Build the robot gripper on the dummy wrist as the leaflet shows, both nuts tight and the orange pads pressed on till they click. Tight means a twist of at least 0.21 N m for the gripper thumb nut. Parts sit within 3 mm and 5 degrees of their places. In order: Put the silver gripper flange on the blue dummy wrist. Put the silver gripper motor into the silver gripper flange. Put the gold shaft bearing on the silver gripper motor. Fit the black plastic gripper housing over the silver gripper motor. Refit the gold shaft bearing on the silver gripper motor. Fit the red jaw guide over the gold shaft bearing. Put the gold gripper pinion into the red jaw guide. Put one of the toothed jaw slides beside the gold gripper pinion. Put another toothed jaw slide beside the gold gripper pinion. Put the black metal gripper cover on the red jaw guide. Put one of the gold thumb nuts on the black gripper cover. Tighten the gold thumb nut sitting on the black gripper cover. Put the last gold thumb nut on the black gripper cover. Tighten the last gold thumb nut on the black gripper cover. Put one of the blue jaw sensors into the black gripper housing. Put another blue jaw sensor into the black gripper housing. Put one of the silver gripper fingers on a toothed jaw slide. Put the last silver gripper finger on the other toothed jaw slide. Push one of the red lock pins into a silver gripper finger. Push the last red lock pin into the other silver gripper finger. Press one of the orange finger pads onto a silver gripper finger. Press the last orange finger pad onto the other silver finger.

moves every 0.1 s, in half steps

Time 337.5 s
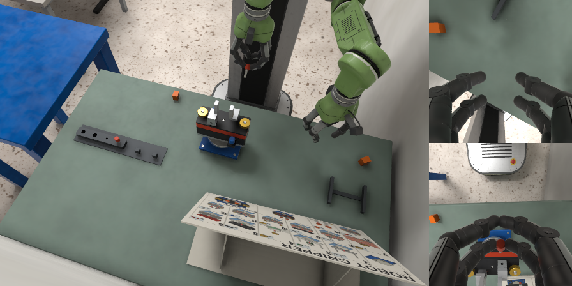C561 R521651400500600500595500470000t519493644i518505643m482512645r482488646e492611468 L570672356500600500404500473037t518527647i518473646m482473647r482527647e580616432

hold
hold
hold
hold
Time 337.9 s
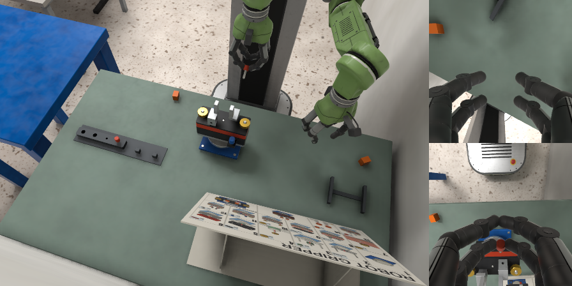C561 R521651400500600500595500470000t519493644i518505643m482512645r482488646e492610468 L570672356500600500404500473037t518527647i518473646m482473647r482527647e580616433

hold
hold
hold
hold
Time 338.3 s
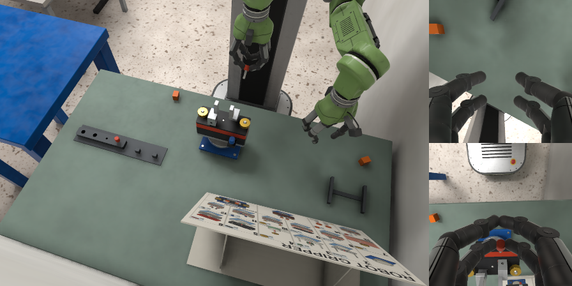C561 R521651400500600501595500470000t519493644i518505643m482512645r482488646e492610468 L570673356500600500404500473037t518527647i518473646m482473647r482527647e580616432

hold
R500514497490500503500
R496534489479500507500
R492556481469500511500
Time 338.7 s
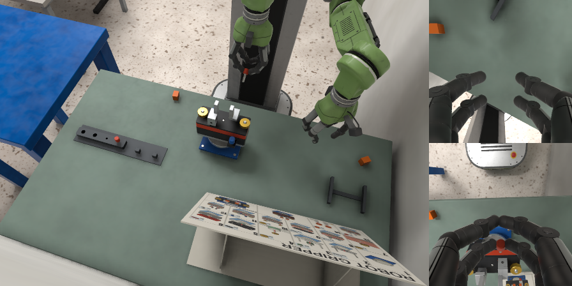C561 R520655398498600493595500470000t519493644i518505643m482512645r482488646e492615470 L570672356500600500404500473037t518527647i518473646m482473647r482527647e580616433

R488572476459500514500
R487578472453500514500
R488574473453500514500
R494556482463500509500
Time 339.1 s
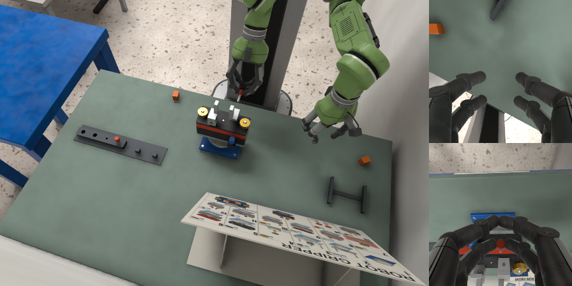C561 R517671391487592463595501469000t519493644i518505643m482512645r482488646e487626480 L570672356500600500404500473037t518527647i518473646m482473647r482527647e580616433

R497536490474498505500
R498518496
hold
hold
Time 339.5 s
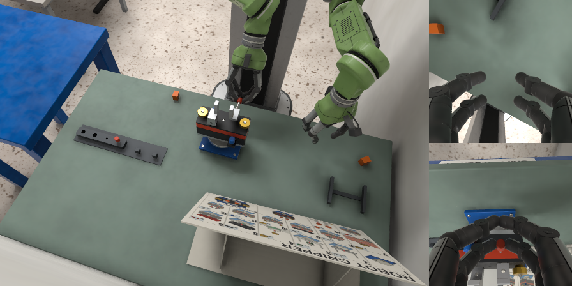C561 R517676389485587453595500470000t519493644i518505643m482512645r482488646e485628483 L570673356500600500404500473037t518527647i518473646m482473647r482527647e580616433

hold
R497488490496500502500
R496478476492498504500
R495476474492498504500
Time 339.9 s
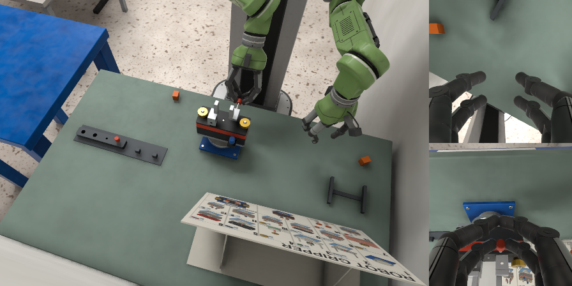C561 R516673385484585449596500471000t519493644i518505643m482512645r482488646e485628482 L570672356500600500404500473037t518527647i518473646m482473647r482527647e580616433

R496480476493500502500
R495488486494500501500
R498494496
hold
hold
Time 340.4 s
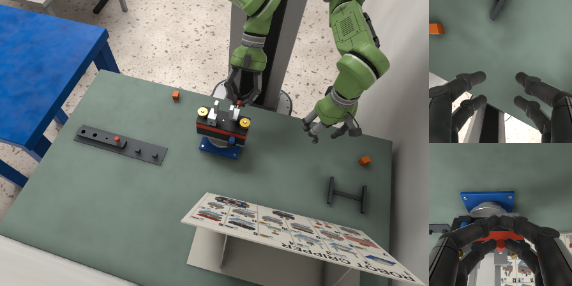C561 R516671382484583447596500471000t519493644i518505643m482512645r482488646e486628481 L570672356500600500404500473037t518527647i518473646m482473647r482527647e580616433

hold
hold
R500500503
R502500504
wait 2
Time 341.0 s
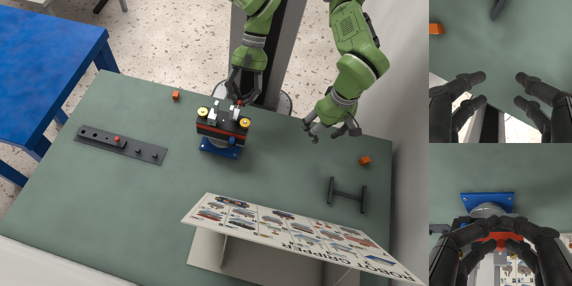C561 R516671382484583447596500471000t519493644i518505643m482512645r482488646e486628481 L570672356500600500404500473037t518527647i518473646m482473647r482527647e580616433

hold
R498498499
R496498495
R496498492
R497498490
